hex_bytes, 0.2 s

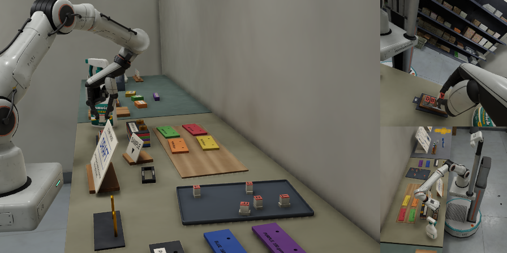R -334 356 1582, 0 99 -14, -100 0 -3, 4, tips 21 48 176, 23 84 178, 9 64 89, -15 61 79, -31 60 72. Base. Camera 464, -1 25 97, 100 3 0

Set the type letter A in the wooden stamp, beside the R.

77C84889982E8016C5FFF800800800800800800800800800800800800800800800800800800
